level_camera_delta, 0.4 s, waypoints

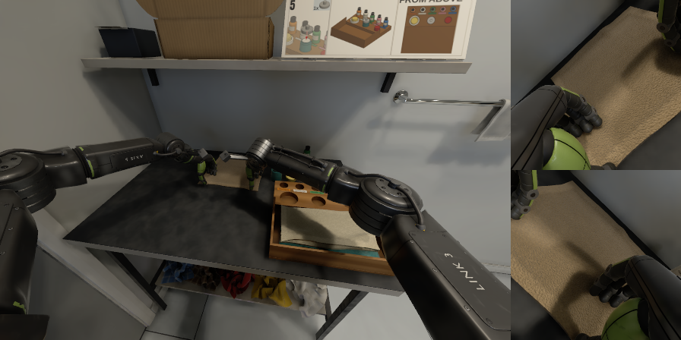R -17 427 521, -5 100 1, -7 -2 100, 47, tips 15 16 125, 21 77 126, 4 78 125, -12 78 122, -27 80 109. L -188 427 550, 8 100 0, -37 3 -93, 46, tips 15 -16 124, 21 -77 125, 4 -77 125, -12 -78 122, -27 -80 109. Base. Head 8 35. Camera 444, 0 58 81, 100 0 0

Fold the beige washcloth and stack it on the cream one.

R499504500500500500456t503533492i499482497m500491498r500493500l500493500 L500503500499498500459t503469492i500516497m500508498r500507500l500507500 B500500500 E500501
